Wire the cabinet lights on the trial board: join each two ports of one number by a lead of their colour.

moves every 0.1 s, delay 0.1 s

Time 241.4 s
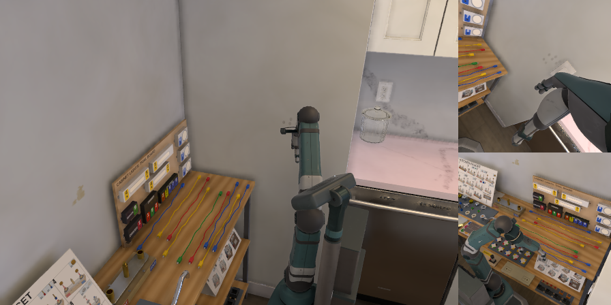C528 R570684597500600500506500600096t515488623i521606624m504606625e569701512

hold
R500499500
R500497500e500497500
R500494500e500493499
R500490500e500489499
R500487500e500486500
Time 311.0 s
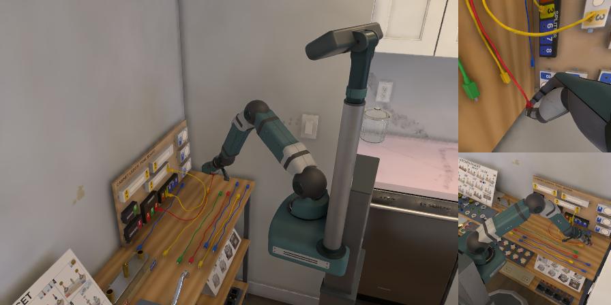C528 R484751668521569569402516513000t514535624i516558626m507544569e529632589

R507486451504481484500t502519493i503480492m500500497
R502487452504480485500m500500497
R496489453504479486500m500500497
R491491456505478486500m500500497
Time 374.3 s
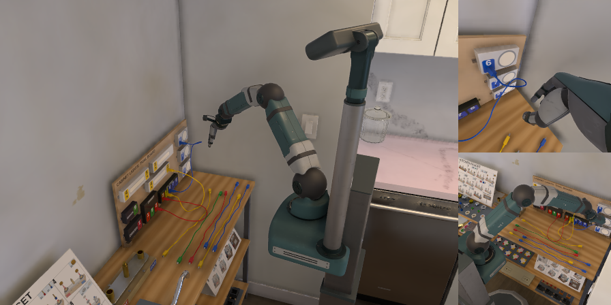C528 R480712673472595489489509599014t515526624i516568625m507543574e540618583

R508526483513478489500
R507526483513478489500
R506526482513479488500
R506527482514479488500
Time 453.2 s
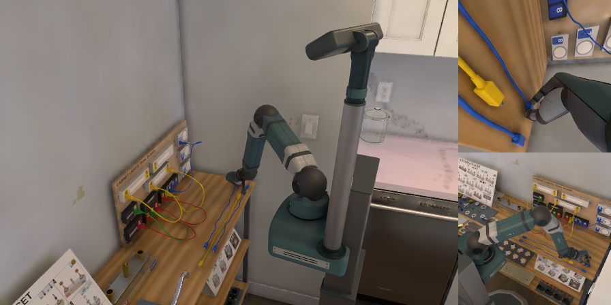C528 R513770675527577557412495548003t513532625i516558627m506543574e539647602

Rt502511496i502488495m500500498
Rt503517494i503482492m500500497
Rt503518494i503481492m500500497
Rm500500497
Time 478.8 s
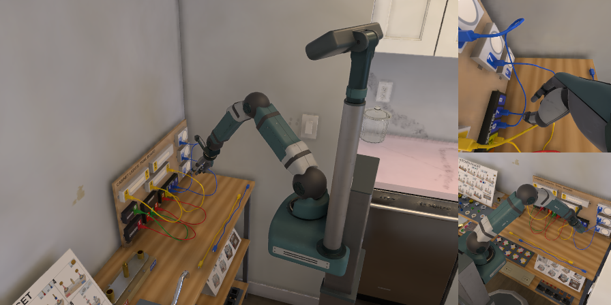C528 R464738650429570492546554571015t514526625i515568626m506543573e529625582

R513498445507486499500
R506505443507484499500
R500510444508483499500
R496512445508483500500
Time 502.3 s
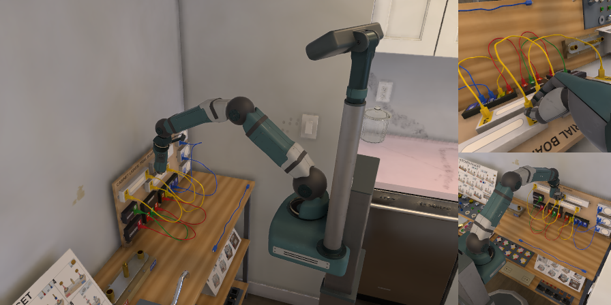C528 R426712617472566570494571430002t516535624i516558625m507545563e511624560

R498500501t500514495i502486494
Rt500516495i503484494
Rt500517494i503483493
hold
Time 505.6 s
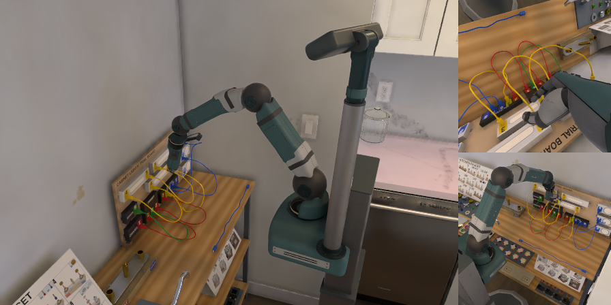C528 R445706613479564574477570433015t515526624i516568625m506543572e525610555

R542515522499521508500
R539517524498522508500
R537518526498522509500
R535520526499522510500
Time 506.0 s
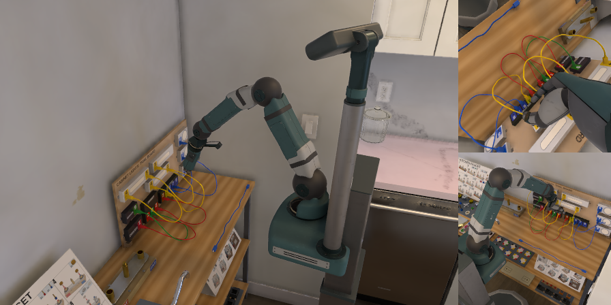C528 R464713622495564577448564443015t515526624i516568625m506543574e533605556

R534520526499522510500
R533520527499522511500
R533520527499522511500
R533521527499521511500
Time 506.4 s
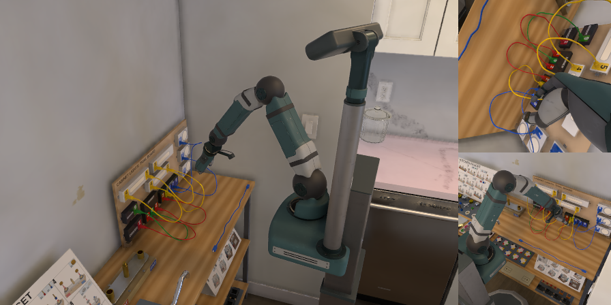C528 R481723634512566575420551468015t515526624i516568625m506543574e537607563

R532521527500521511500
R532521528500521512500
R533521528500521512500
R533521528500521513500
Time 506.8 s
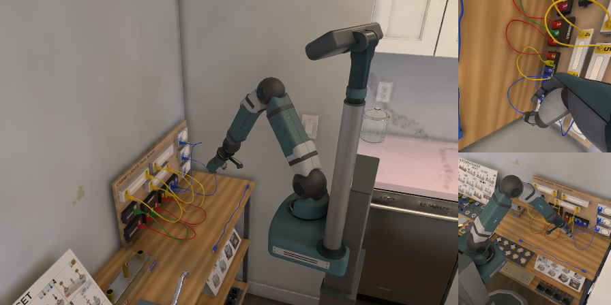C528 R493731644522568570408537492015t515526624i516568625m506543574e538610570

R534521528500521513500
R535522528501520512500
R535523529501519512500
R536524529502519512500
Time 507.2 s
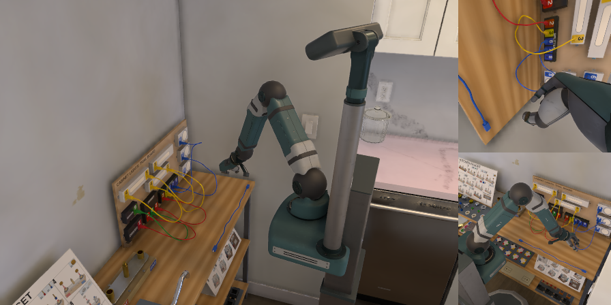C528 R510742656530573561405517526015t515526624i516568625m506543574e542618583

R536525529502519512500
R535527528502517511500
R530528525502514509500
R524528519502511507500
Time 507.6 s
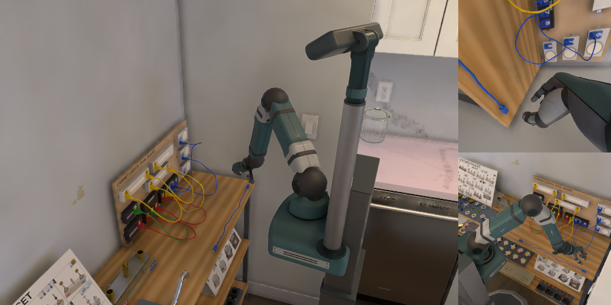C528 R523752666532577556412502547015t515526624i516568625m506543574e545626592

R515524512501507505500
R508519507501504502500
R503511503
R501504501500500500500
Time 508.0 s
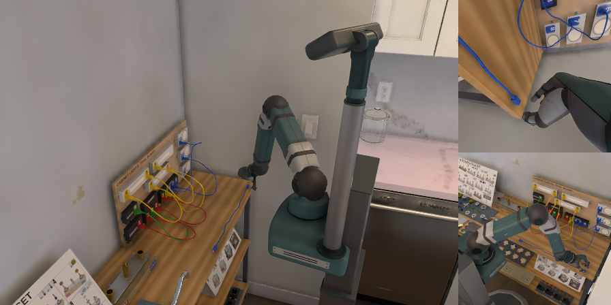C528 R529762671532578554417496555015t515526624i516568625m506543574e547637600

hold
hold
hold
R496505496500499500500t500502500i500497500
R493510493500498500500t501511498i501488497m500500498
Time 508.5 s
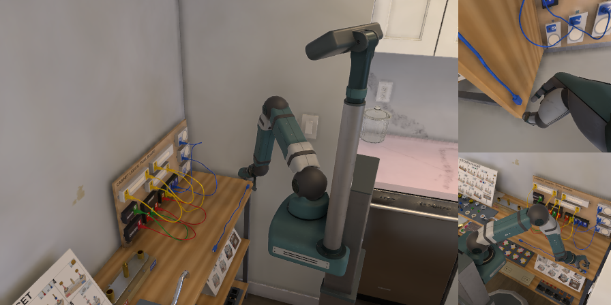C528 R529762671532578554417496555015t515526624i516568625m506543574e547637600

R494513494t500504499i500495499m500501500
R496514496500499500500t501513497i502488497m500500498
R497511498t499495502i499505502m500500502
R498508499t499494502
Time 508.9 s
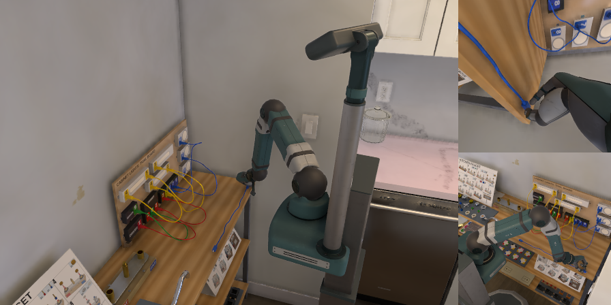C528 R527768669531578555416496554001t515535623i517559624m506543573e545642602

R500506499t500492502i498509502
Ri499503500
Rt500499500i500501500
hold
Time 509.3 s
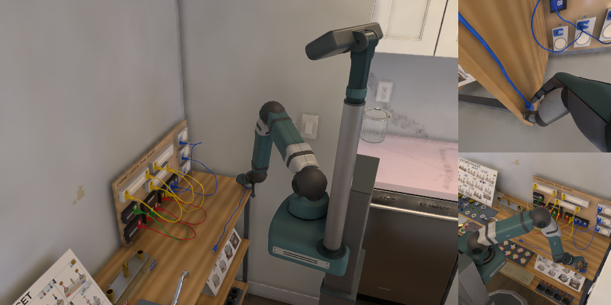C528 R527770669531578555416496554012t515527625i515566625m506544575e545643603

Rt500506500i500495500
hold
Rt500505500i500494500
Rt500500499i501494500
Ri501494500
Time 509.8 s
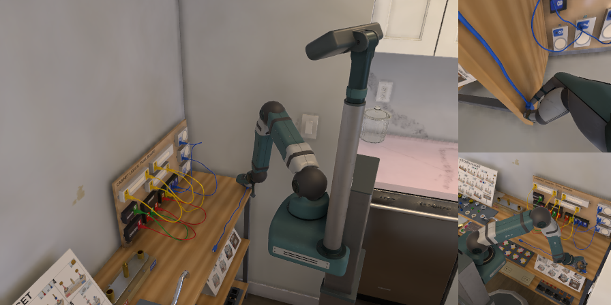C528 R527770669531578555416496554007t515530625i515560626m506544575e545643603

Ri501494500
Ri500494500
Rt500504500i500496499
Rt501511498i502491496m500500497
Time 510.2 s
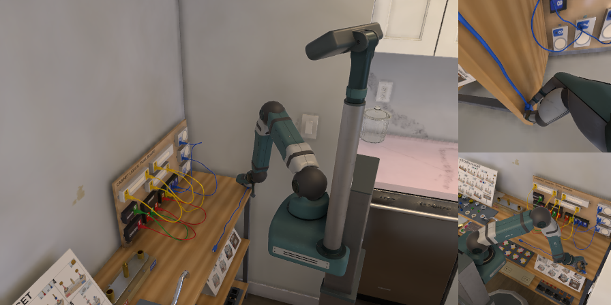C528 R527770669531578555416496554005t515529624i516555626m506544575e545643603

Rt502518495i503485493
R499498500t502520493i503484492m500500497
R498491499t502521493i502483493m500500497
R496482496500498499500t502519494m500500497
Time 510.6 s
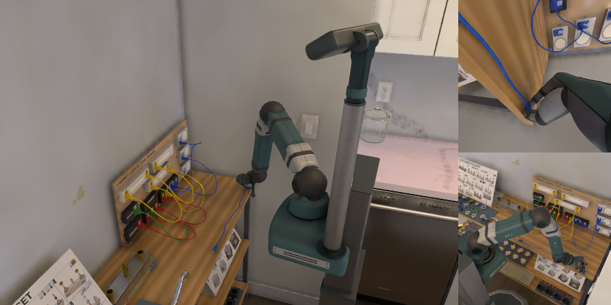C528 R526769669531578555416496553002t515531624i517554625m506544571e545642602

R489477493501493494500m500500497
R483478489502487489500t506515495i494483491m500500497
R478483489503483485500t510514496i493483492m500500497
R477488490504481483500
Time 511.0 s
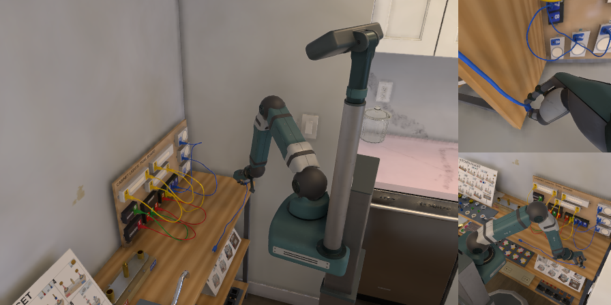C528 R522761666532574559410503544000t509536622i525551625m506544568e543635598

R477492491504480482500t513516495i500482492m500500497
R476495492504479482500i503483492
R476497493505479483500
R477499494505479483500t503518493i502482492m500501498
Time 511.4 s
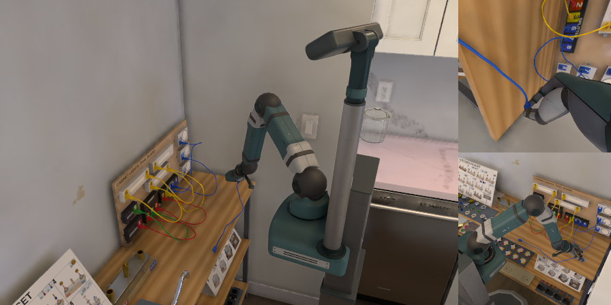C528 R511756663529561574405529513002t519532624i516554626m506544564e537631593

R478500496505479483500
R478501497505479483500t499518494i500481492
R478501498505479484500i494480490
R478501499506479484500t506516495
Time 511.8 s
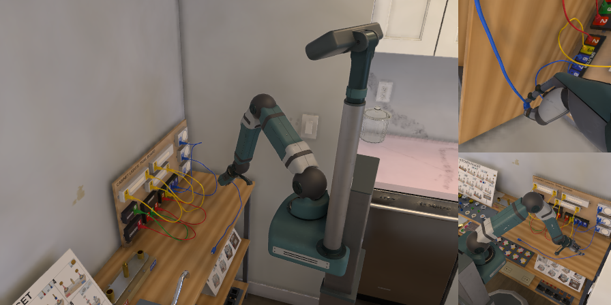C528 R502756662520550584414550491000t515533623i526553626m506545562e533632591

R478502500506478484500i500481491
R479502501506478484500t505519494i503483493
R478503502506478484500
R477503503506478485500t500519494
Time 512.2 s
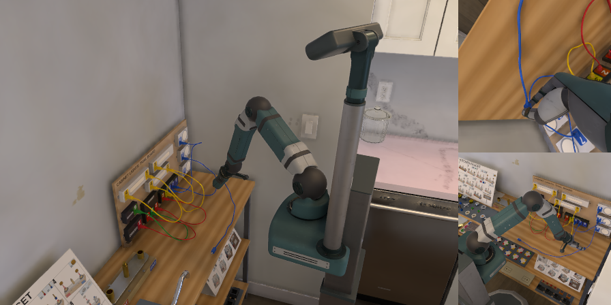C528 R492756663502540592435571471003t520531624i517553625m506545562e529634590

R476503505506478485500
R475503507506478485500
R473503510506478486500
R470505512505480487500t498517494i503482492
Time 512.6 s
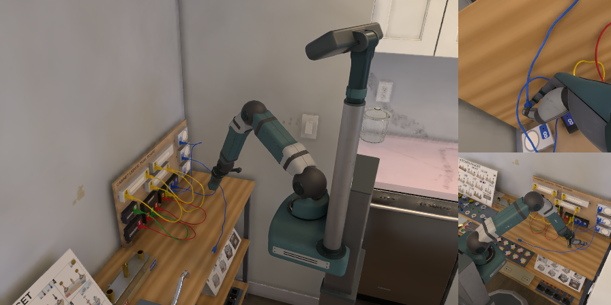C528 R480758666478533592469587461002t520532624i516554626m506545562e524640590

R465505517504486492500
R461505522502492497500
R462504524
R467502522500498500500
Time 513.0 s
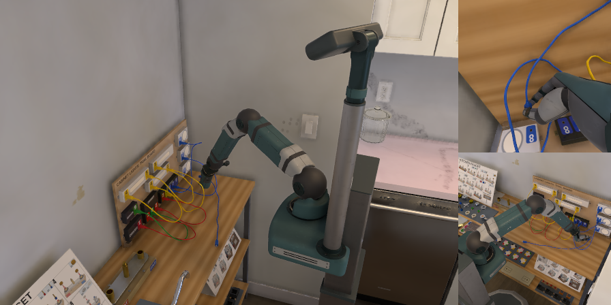C528 R464760675464532588486591461002t518532624i518554626m506545562e519652592

R476501517
R484500512
R492500506
hold
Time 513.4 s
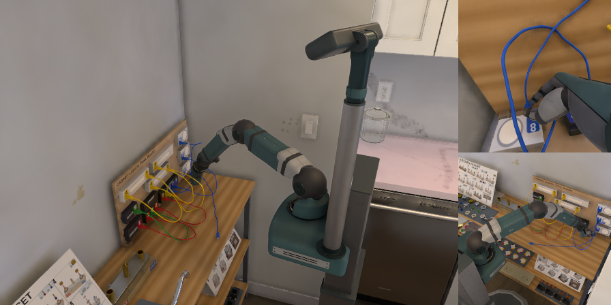C528 R455760681463533587487591460002t517532624i518554626m506545562e517659593

hold
hold
hold
R496501501502496498500
R493502501503493496500
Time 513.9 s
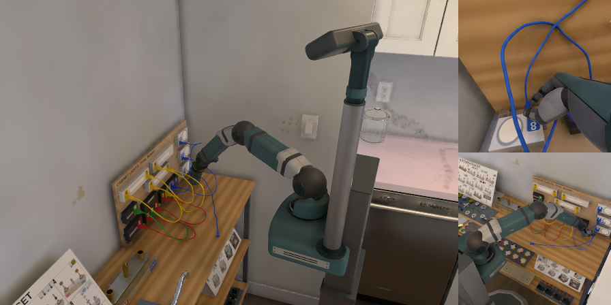C528 R454760682462532587488591461002t517532624i518554626m506545562e517661593

R495502500502495497500
hold
hold
hold
hold
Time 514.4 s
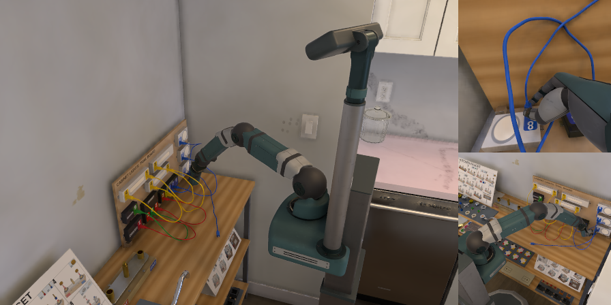C528 R452761682459532585492592462002t517532624i518554626m506545562e517662593

R497501501
R495501501
R495501501
R496500501500500500500
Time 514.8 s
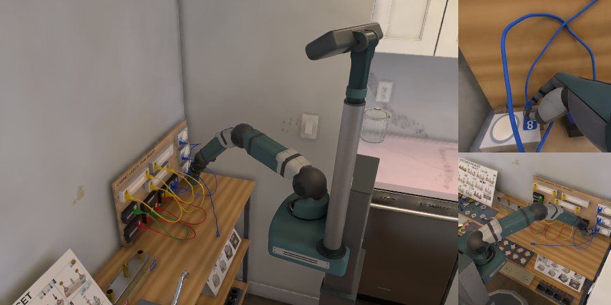C528 R451761682459532585492592462002t517532624i518554626m506545562e516663593

R496499501
R495499502
R494499503
R494499503500500500500
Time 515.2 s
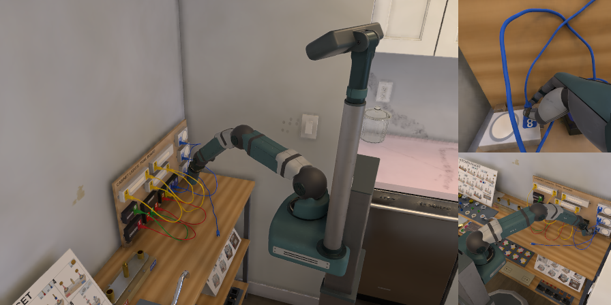C528 R450761683459532585492592462002t518532624i518554626m506545562e516664593

R495498502
hold
Rt499517495i502481492
hold
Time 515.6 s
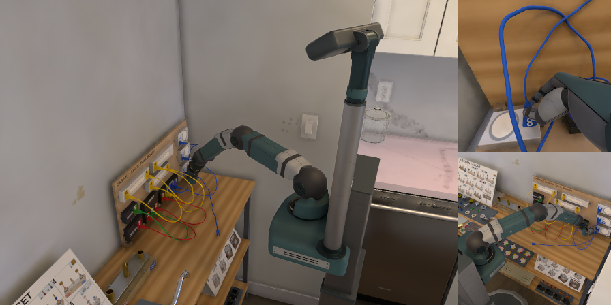C528 R450761683459532585492592462002t518533624i516554626m506545562e516665593

hold
hold
R497499501
R495498502t499525490i505473487
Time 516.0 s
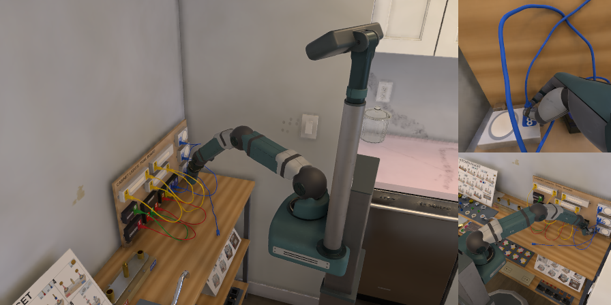C528 R449761683458532585492592462002t518533624i516555626m506545562e516665593

R493498503t499527489i506471485
R492498503500500500500t499527488i506470484
R490497504
R488497505
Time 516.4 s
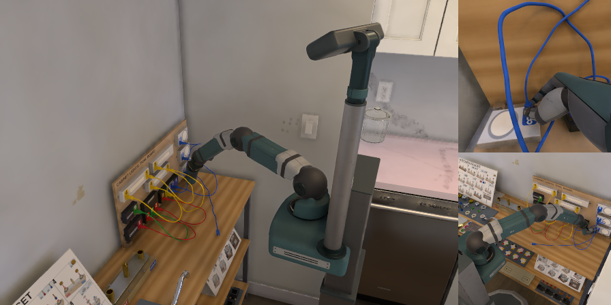C528 R448761683459533585492592461001t518533624i516554626m506545562e515667593

hold
R494497503501500501500t501527488i506471484
R497498502
R499499501
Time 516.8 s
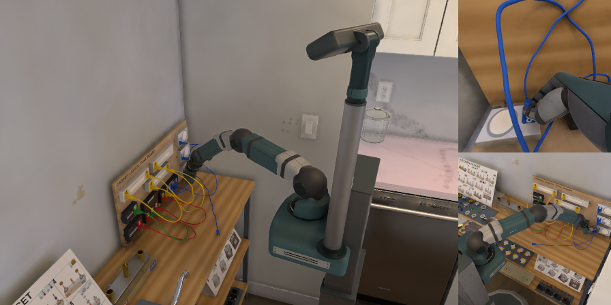C528 R447761684459533585492592461001t518533624i516554626m506545562e515668593

R499499500
R499499500
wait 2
Rt500515495i503485494
R499500500t500501500i500500501
Rt500498500i499502500
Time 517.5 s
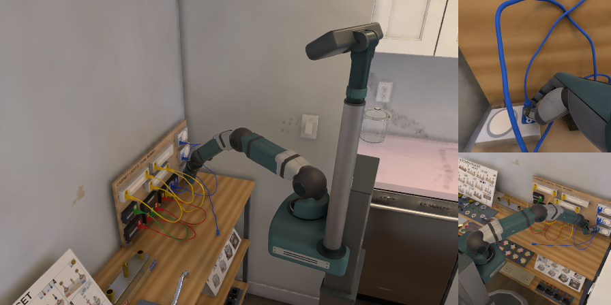C528 R447761684458532585492592461003t519532624i517555626m506545562e515667593

R500500499t500496500i499503499
R505498493t499491499i499513498m500499503
R511495487t497491500i499517498m500499506
R522491483t497496500i499511499m500499504
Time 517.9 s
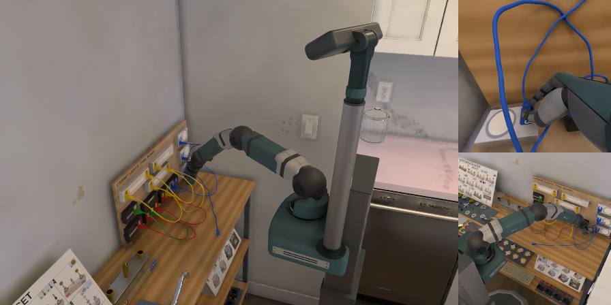C528 R449760681458532585492592462016t518524624i515566625m506544565e516662592

R532487480500502500500t498502500i500502500m500500507
R542485478500503500500t499503500m500500506
R549484475499504500500m500500502
R551486471499505501500m500500502
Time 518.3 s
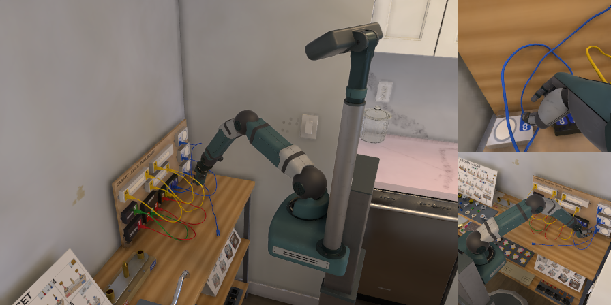C528 R466754670461532587490592462016t516525624i515569625m506543572e521643590

R549489468498507502500m500500502
R542493465496512507500
R533496464493518511500
R526499464492520514500
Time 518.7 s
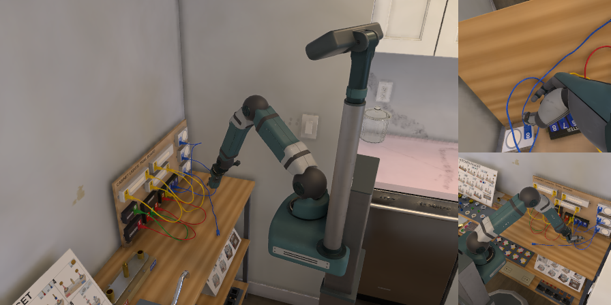C528 R484750655474533590474588460016t515525624i516569625m507543574e527629585

R520500463491520515500
R515501462491519515500
R512501462490519516500
R509502463490519517500
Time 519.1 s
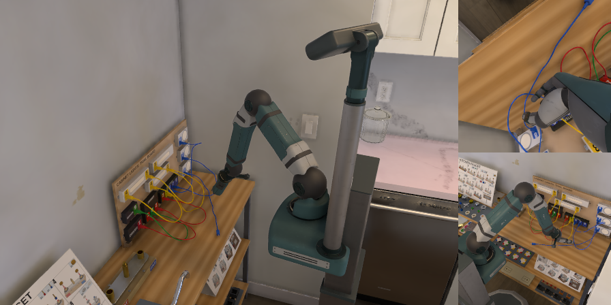C528 R491751640490540591447575461016t515525624i516569625m507543574e528624581

R506502463489519517500
R504502462488518517500
R502502462488517517500
R501502462488517517500
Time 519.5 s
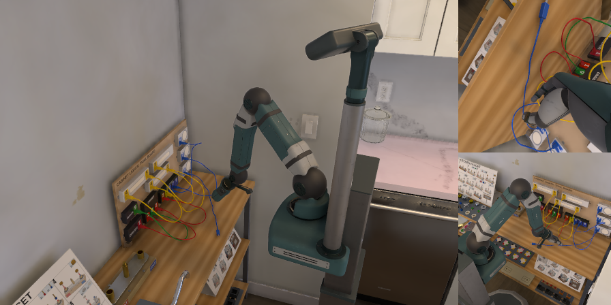C528 R494752622503555584418549471016t515525624i516569625m507543574e526620575

R500503461487516517500
R500503460486516517500
R499504459485515517500
R498505457485513516500
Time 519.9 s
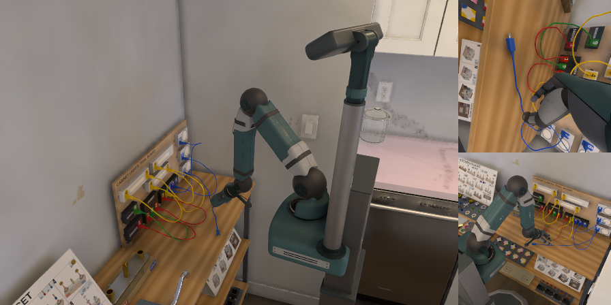C528 R494754607506569572404524484016t515525624i516569625m507543574e524620571

R497507456485512515500
R497509458486509513500
R497511463489506511500
R498513473493503507500
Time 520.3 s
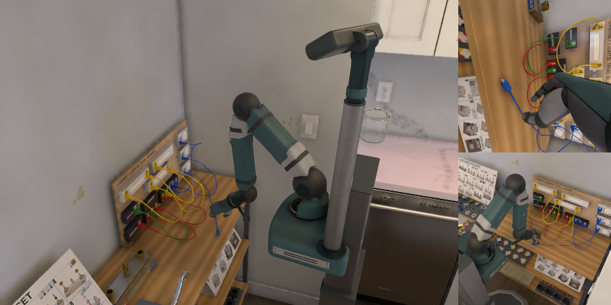C528 R492758586498584554400499498016t515525624i516568625m507543574e515624566

R499514484496501503500
R499510493498500501500
hold
hold
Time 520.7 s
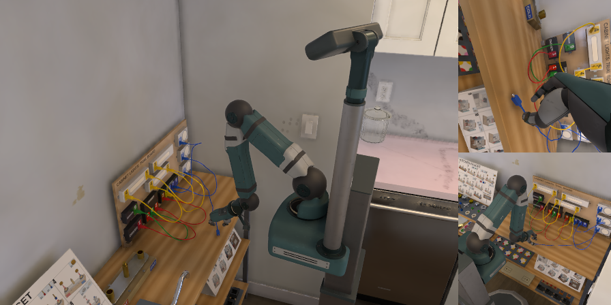C528 R492762582496586551400496499016t515525624i516568625m507543574e511629566

hold
hold
R499505495500498500500t500501500i500499500
R498511491500497500500t500511498i501490498m500500498
R498514491t500503500i500497500m500500501
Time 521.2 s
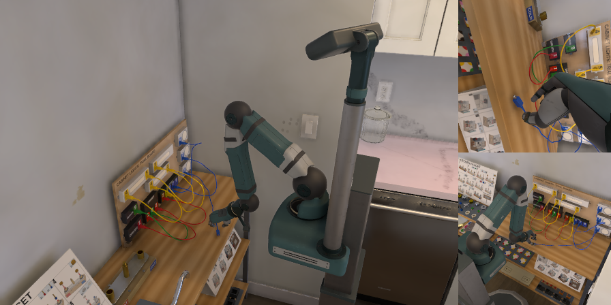C528 R491764581495586551400496497014t516526624i516568625m507543574e510630566

R498513494500498500500t501513497i501488497m500500499
R499511497t500501500i500499500m500500501
R500508498t500510497i501490497m500500498
R500505499t500493502i499507502m500500501
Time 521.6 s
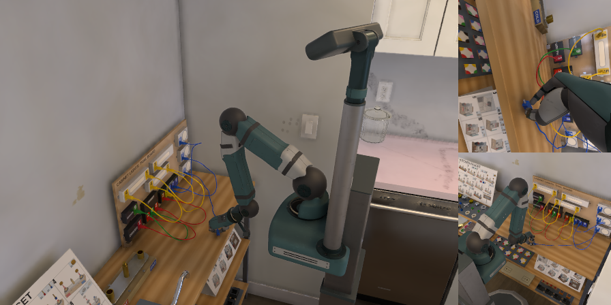C528 R491769579494586551400496495002t515534623i516560624m507543573e506636566

Rt500492502i499508502
Rt500491502i498509502
Ri499503501
R500500500499501500500t501500501i500496500
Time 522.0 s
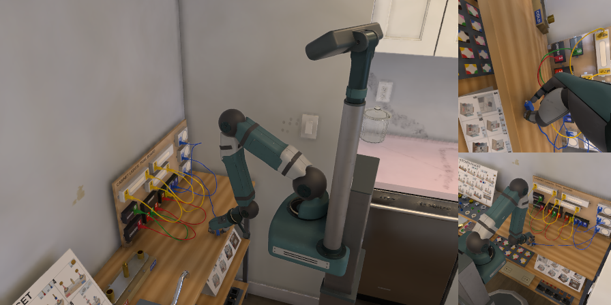C528 R491770578494586551400496495013t514528624i515568626m507543574e505637567

R500498501496504500500t502508499i502491498m500500499
R500496501492508500500t503519495i503482494m500500497
R499497502487513501500t503526491i504478491m500500497
R498498503484517501500t501517494i502486495m500500497
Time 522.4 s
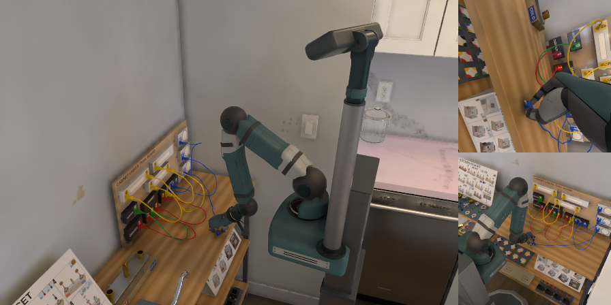C528 R491769578498590544400496504000t516535623i516558624m507543572e506635566

R499498504481521502500t501511496i501490496m500500497
R500498504481524504500t501510497i500491497m500500497
R500499504482525506500t501507498i501493498m500500497
R500500503482525508500t501506498i501494498m500500497
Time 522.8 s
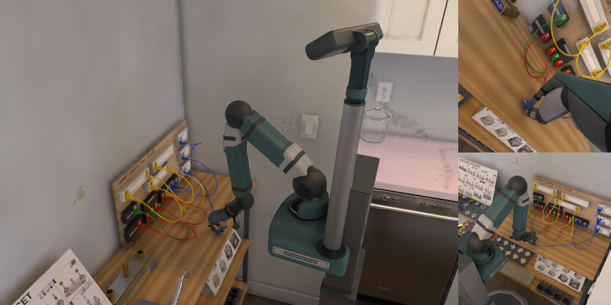C528 R491769579502598517407496536000t515536623i516559624m507543568e511630567

R502500503483526509500t501504499i500496499m500500497
R503500503484526510500t501502500i500498500m500500497
R503500503485526511500t501501500i500499500m500501498
R503501502486525513500t501500500i500499500m500501500
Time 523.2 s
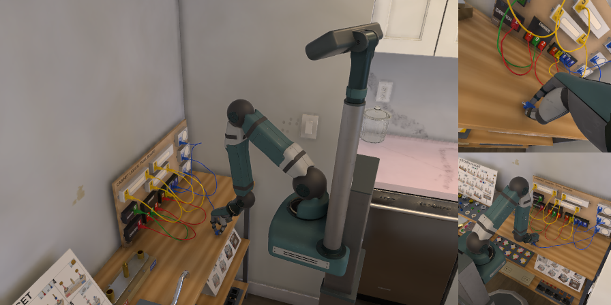C528 R491769579490599494428497570002t515535624i516560625m507544565e512630570

R503501502487525515500t501501500m500500502
R504501502487524516500i500499500m499500503
R504501501489522518500t501501500i500499500m499500503
R505502500491519519500i500499500m500500503
